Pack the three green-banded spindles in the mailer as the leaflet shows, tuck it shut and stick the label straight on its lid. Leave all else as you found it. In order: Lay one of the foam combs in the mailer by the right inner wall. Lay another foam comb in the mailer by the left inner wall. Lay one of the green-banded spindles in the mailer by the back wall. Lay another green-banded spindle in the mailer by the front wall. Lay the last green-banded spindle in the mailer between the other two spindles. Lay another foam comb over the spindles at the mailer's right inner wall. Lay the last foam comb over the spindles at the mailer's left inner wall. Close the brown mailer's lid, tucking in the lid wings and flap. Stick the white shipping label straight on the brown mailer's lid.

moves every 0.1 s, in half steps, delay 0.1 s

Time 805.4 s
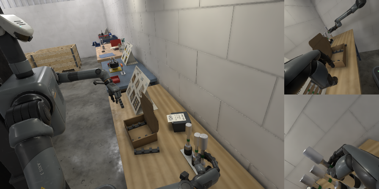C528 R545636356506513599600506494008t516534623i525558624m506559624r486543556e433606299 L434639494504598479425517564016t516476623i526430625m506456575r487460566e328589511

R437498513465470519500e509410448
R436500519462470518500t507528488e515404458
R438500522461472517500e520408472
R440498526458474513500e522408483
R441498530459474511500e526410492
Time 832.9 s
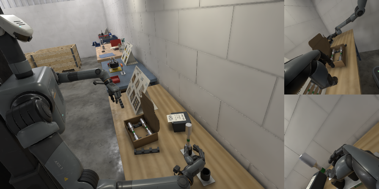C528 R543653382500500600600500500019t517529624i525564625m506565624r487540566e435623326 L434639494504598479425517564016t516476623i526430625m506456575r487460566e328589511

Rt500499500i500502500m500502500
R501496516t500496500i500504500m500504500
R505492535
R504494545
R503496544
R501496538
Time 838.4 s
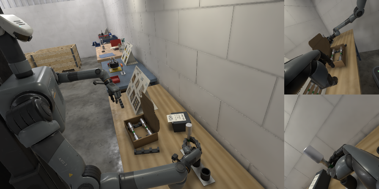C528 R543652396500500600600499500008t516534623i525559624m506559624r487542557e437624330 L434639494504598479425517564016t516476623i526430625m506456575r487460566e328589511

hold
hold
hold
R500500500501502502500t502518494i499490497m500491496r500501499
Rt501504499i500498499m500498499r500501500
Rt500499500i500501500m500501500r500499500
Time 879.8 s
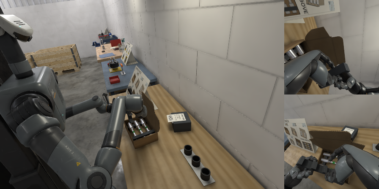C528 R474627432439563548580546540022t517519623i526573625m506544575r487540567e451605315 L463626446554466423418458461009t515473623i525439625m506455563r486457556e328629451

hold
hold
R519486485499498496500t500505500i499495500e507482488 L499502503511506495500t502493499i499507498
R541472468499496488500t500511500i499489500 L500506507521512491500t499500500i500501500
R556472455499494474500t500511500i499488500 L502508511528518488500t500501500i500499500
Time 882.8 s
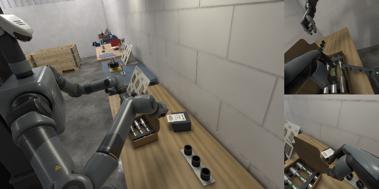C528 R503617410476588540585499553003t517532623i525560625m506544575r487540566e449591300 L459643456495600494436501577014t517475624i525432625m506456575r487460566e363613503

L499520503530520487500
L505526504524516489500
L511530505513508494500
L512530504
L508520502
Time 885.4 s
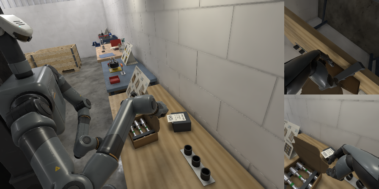C528 R503617410476588540585499553003t517532623i525560625m506544575r487540566e449591300 L443665423536520591430441541022t517480624i526427625m506456575r487460566e383628471

L503502508
hold
hold
hold
hold
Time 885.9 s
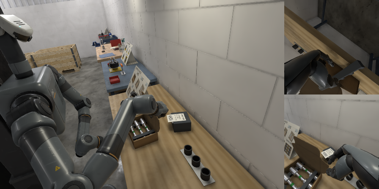C528 R503617410476588540585499553003t517532623i525560625m506544575r487540566e449591300 L444665425537520591431441541022t517480624i526427625m506456575r487460566e383627473

L509506521501500502500
L518510538504498502500
L519510540
L515510533
L512506528
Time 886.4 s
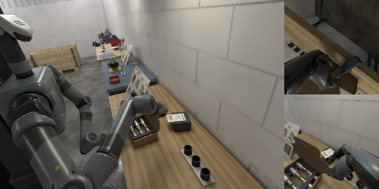C528 R503617410476588540585499553003t517532623i525560625m506544575r487540566e449591300 L448667433535519592431439539022t517480624i526427625m506456575r487460566e383626477

L509504525
L506502516
hold
hold
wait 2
Lt500496500i500502500
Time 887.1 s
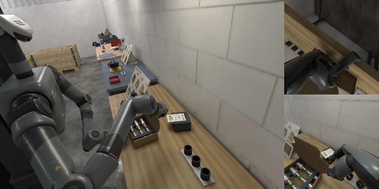C528 R503617410476588540585499553003t517532623i525560625m506544575r487540566e449591300 L449668437536519591431440540022t517480624i526427625m506456575r487460566e382624480

L498502501497500499500t500494500i499504500
hold
L498500501t500496500i500504500
Lt500496500i500504500
Lt500496500i500504500
Lt500496500i500504500
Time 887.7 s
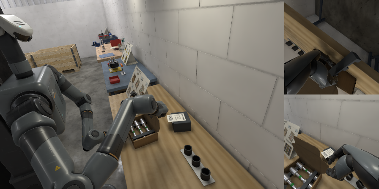C528 R503617410476588540585499553003t517532623i525560625m506544575r487540566e449591300 L449668437536520591431440540013t517474624i525432625m506456575r487460566e382624481

Lt500501500i500504500
Lt500499500i500501500
Lt501494499i500504499m500500499
Lt501488497i499508497m500500497r500500497
Lt501486496i499512496
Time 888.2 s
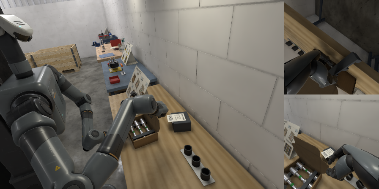C528 R503617410476588540585499553003t517532623i525560625m506544575r487540566e449591300 L449668437536520591431440540011t516473624i525435625m506456575r487460566e382624481

Lm500500497r500500497
Lm500500497r500500497
Lt502488497i499512497m500500497r500500497
Lm500500497r500500497
L502494499i499512496m500500497r500500497
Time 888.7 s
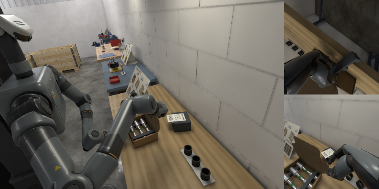C528 R503617410476588540585499553003t517532623i525560625m506544575r487540566e449591300 L449668437536520591431440540008t516470623i525436625m506456570r487460561e382624481

L503478501
L507458503498500501500t503488497m500500497r500499498
L510438508495500503500
L514426514486500504500e506482530
L521432524470502508500m500499498r500499499e495476547
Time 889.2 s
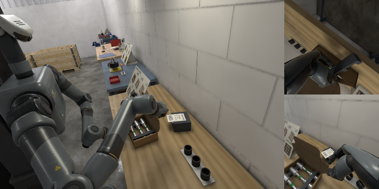C528 R503617410476588540585499553003t517532623i525560625m506544575r487540566e449591300 L450660438536522591431440542008t515470623i525436624m506456565r487459558e382623483

L528442534457502512500
L530452538451502513500
L531460539450502512500
L531470539451502513500
L529478540451504513500
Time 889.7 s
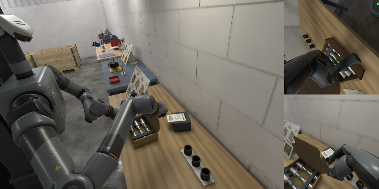C528 R503617410476588540585499553003t517532623i525560625m506544575r487540566e449591300 L457646446533559574438455564008t515470623i525436624m506455563r487458557e377616497

L529486540450504512500
L529496540450502515500
L529506540450502515500
L530514538453502512500
L528524534461502510500
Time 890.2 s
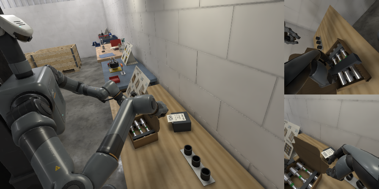C528 R503617410476588540585499553003t517532623i525560625m506544575r487540566e449591300 L465644456525590537444482581008t515470623i525436624m506455563r487458557e368609506

L526532528470502508500t504488497r500499499
L521536517483500504500
L514530507
L506518501
hold
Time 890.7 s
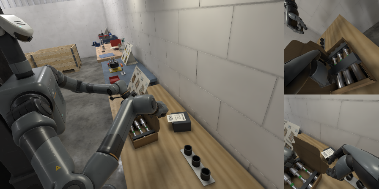C528 R503617410476588540585499553003t517532623i525560625m506544575r487540566e449591300 L472652462520597515446499584008t516470623i525436624m506455563r486457556e368608507

L500500500
hold
hold
L506520506498498501500
L512540511
L514544510498498501500
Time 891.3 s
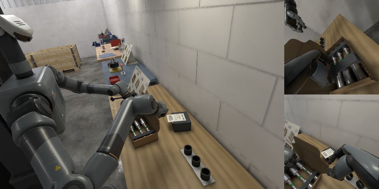C528 R503617410476588540585499553003t517532623i525560625m506544575r487540566e449591300 L472655462520597515445499584008t516470623i525436624m506455563r486457556e368608507

L513538508500498500500
L508534504503498493500
L503532501504500488500
L500530500505500489500
L500524500503500491500
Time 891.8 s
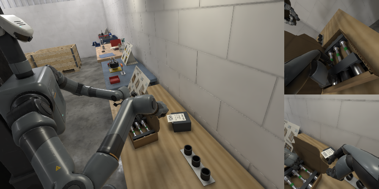C528 R503617410476588540585499553003t517532623i525560625m506544575r487540566e449591300 L475664464522596515444500583008t516470623i525436624m506455563r486457556e368612504

L500516500503500493500
R500500500
hold
hold
L500500500500500500500
hold
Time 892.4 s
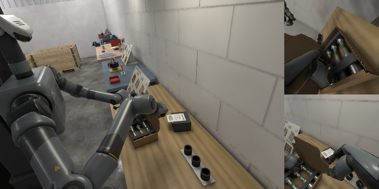C528 R503617410476588540585499553003t517532623i525560625m506544575r487540566e449591300 L476668464528594518444501583008t516470623i525436624m506455563r486457556e366613502

hold
hold
L500500500
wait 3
R502500503
R507502517 Lt502494499i500505499
R512504535 Lt500501500i500499500
R516506545
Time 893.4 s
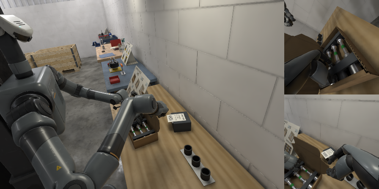C528 R503617412476588540585499553003t517532623i525560625m506544575r487540566e450592301 L475668464528594518444501583009t516471623i525436624m506455563r486457556e366613502

R516506545 L501496502t500502500i500499500
R512504535 L501476502t500502500i500498500
R508502523 L499450503498500501500t500503500i500498500
R503502512499500498500 L489424505495494503500i500498500
L476406511492488506500t500503500i500499500m500501505r500502504
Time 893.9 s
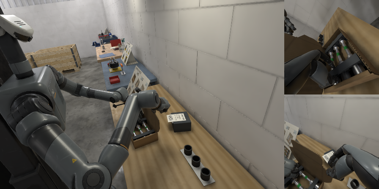C528 R507619422475588540585500553003t517532623i525560625m506544575r487540566e456595310 L476663464528594517444501583013t516473623i525433625m506455563r486457556e366611504

L467396522483478511500m500502507r500501505
L466394532477470516500i500499500m500502507r500501505
L475398531472464516500m500500506r500501506
L486402526471462517500m500499505r500501505
L503408515472462519500r500501504
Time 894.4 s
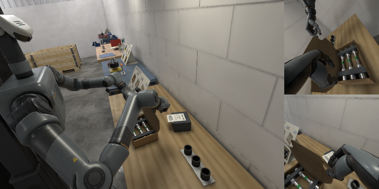C528 R507619423476589540585499553003t517532623i525560625m506544575r487540566e456596311 L468635470516599506426508567015t516476623i526431625m506457571r487459562e360603511

L517416503472462519500
L533424492472462519500
L547432483472464519500r500500501
L563442475472464516500t501500500
L571452467474464515500
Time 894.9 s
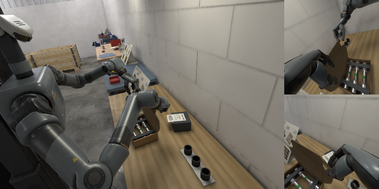C528 R507619423476589540585499553003t517532623i525560625m506544575r487540566e456596311 L473612469501598481406507534016t516476623i526431625m506456575r487460566e370600512

L574464463477468513500
L568478464481474511500
L550500474490486507500
L529516486
L513516494499498498500
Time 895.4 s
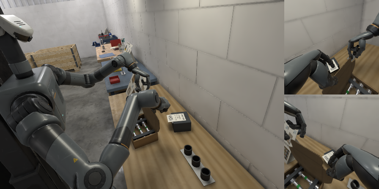C528 R507619422476589540585499553003t517532623i525560625m506544575r487540566e456596311 L491605460496593462400499508016t517476623i526431625m506456575r487460567e390599506

hold
hold
hold
hold
R499512503 L500510493t500499500i500501500
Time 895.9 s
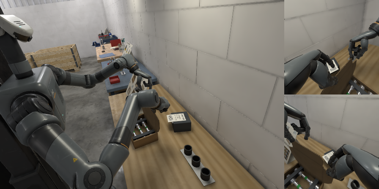C528 R507619423476589540585499553003t517532623i525560625m506544575r487540566e456596311 L493607459497592462400500507016t517476623i526431625m506456575r487460567e391600505

R497524507 L500522486502500499500t500495499i500505499m500500499r500500499
R495536511 L501526483t500499500i500501500m500500501r500501500
R494542513 L502524484t500495499i500505499m500500499r500500499
R495544518503500501500 L502524484t500501501i500499501m500500501r500500501
R494540516 L500522486t500498500i500502500m500500499r500499500
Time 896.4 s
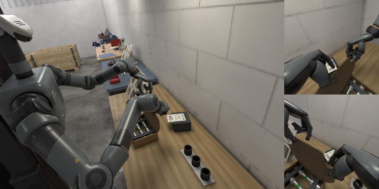C528 R506626425476589540585500553003t517532623i525560625m506544575r487540566e455599313 L493612456498593462400500507012t517473623i525434624m506456575r487460566e390602504

R495524511 L501516490t500502501i500498501m500500501
hold
hold
hold
Rt500502500i500498500 Lr500501500
Rt500505500i500495500
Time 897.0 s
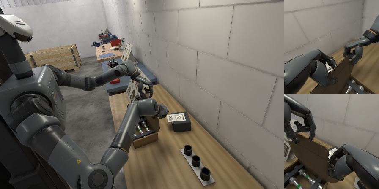C528 R505632427475588541585499553003t517532623i525560625m506544575r487540566e454602315 L493615454498593462400501507013t517474624i525433625m506456575r487459566e390603503

hold
Rt500504500i500495500 L497500499
Rt500504500i500495500
Rt500500499i500497500
R500502500t501507498i500493497m500500499r500501499
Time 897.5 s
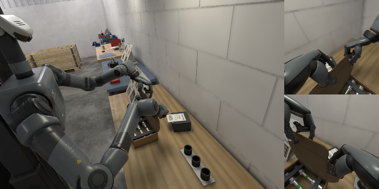C528 R505632427476588541585499553000t517537624i524555626m506544575r487540566e454602315 L493615454498593462400501507013t517474624i525433625m506456575r487460566e390603503

R500502500t502514494i499486493m500500497r500500497
Rt502520493i498482491
Rt502519493i499483492m500500497r500500497
R499500498m500500497r500500497 L496498498
R492502496m500500497r500500497 L483498492
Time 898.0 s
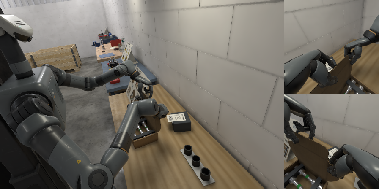C528 R505632427476588541585499553000t517539623i524553624m506544572r487540563e453602315 L493615454498593462400501507013t517474624i525433625m506456575r487460566e390603503

R485506496m500500497r500500497 L465502487
R481508493 L439506478
R480512492m500500497r500501497 L423514472
R487512494 L432522474500500500500i500502499
R496510498 L452526479i500505499
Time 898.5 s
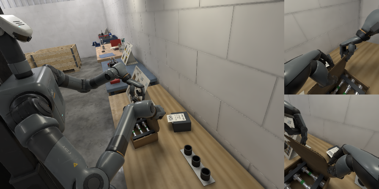C528 R500633426476588541585499553000t516537623i524550623m506544567r487541559e451603312 L479616449499593463400502507016t517474624i526428626m506456575r487460566e381607504

Ri499488494m500500497r500501499 L476530485i499508498
L492534491i499509498
L501536497i499509498
L508538502i499509499
Rt503520492m500501499r500501499 L513538506i499508499
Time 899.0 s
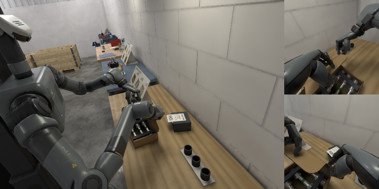C528 R500633425476588541585499553000t516537623i524550623m506544564r487542557e450603312 L474623446500593462400503507014t517474624i525431625m506456575r487460566e373610504

L516538509
L516536509
L513532508502500503500
L508520504i500499501
L504506507i500496501
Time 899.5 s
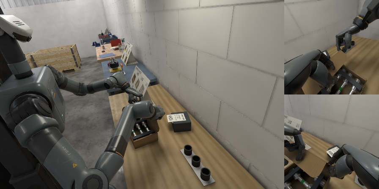C528 R500633425476588541585499553000t517538623i524551624m506545563r486543556e451603312 L477630447499593463400501507010t517474624i525440623m506456575r487460566e374612503

L497480524i501494502
L489458548498498501500i501494501
L487460571496492501500i501494501
L486474584494486502500i501495501
L487482588493482500500
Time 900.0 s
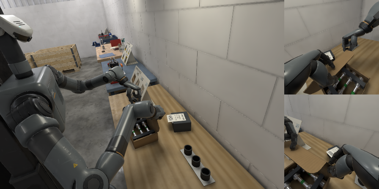C528 R501633426476588541585499553000t517539623i524552624m506545563r486543556e451603312 L474622459500592461400501503013t517474624i525433625m506456575r487460566e369608506

L496484587493482500500i500499500
L523496581494486502500i500501500
L553510573494488502500
L567514568494488499500i500501500
L563518561497488499500
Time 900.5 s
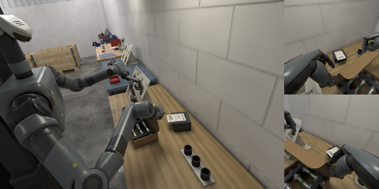C528 R501633426476588541585499553000t517539623i524552624m506545563r486543556e451603312 L480621481506589455401501489014t517474624i525432625m506456575r487460566e365605509

L539534537497492499500
L511548509
L499554496
L496552493
L481536489
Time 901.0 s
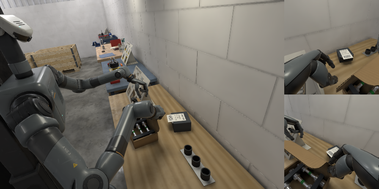C528 R501633426476588541585499553000t517539623i524552624m506545563r486543556e451603312 L486632487508588453401501484014t517474624i525432625m506456575r487460566e370607507

L466518485
L465508480
L471508474
L482508469t500504500
L490508463t500506501
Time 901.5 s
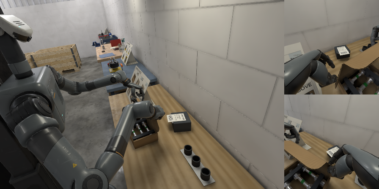C528 R500633426476588541585499553000t517539623i524552624m506545563r486543556e451603312 L479636483509588454401501484009t517470623i525432625m506456575r487460566e362610506

L497506463t501507501
L502504467
L507504474t502506501
L509502482t502505501
L507502488
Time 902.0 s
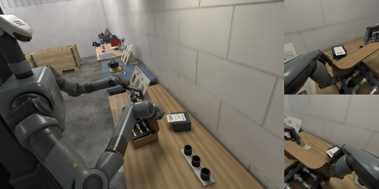C528 R501633426476588541585499553000t517539623i524552624m506545563r486543556e451603312 L479636475508588454401501484015t515475624i525432625m506456575r487460566e362612504

Lt503503500
Lt503501500
L502500496
Lt503500500
Lt504500500
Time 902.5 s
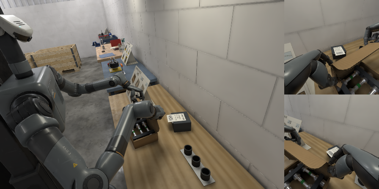C528 R501633426476588541585499553000t517539623i524552624m506545563r486543556e451603312 L479637474508588454401501484016t516477624i525432625m506456575r487460566e362612504

Rt502514495i499489495 Lt504499500
R502506499t501505499i500496499
R504506499t500499500i500501500
R512512492t500499500i500501500 Lt503499501
R518516481t499499499i500502499 Lt503499501
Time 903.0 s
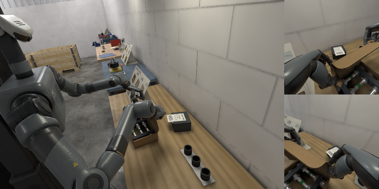C528 R501633426476588541585499553000t517536623i524553624m506545563r486543556e451603312 L479637474508588454401501484015t517475623i525432625m506456575r487460566e362612504

R526510456t500499499i500502499
R532502440t500495500i501507500m500499502r500499502
R547494462t500489500i501512501m500499505r500499505 Lt501500500i500501500
R554492498t500488500m500500506r500497506
R528492532t500493500m500500506r500498506 Li500502499
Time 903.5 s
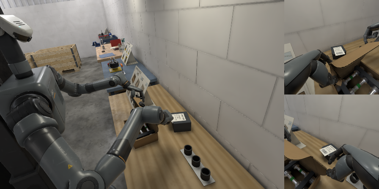C528 R511634416476588541585499553009t517528623i525563624m506544566r487542559e450599307 L479636474508588454401501484014t518474624i525432625m506456575r487460566e362612504

R494498545t500499501i500503501m500500506r500499505
R468504524m500499505r500500504
R456504498 Lt501499500
R453506491t500501500m500500502 Lt500499499
R456508498e483504485
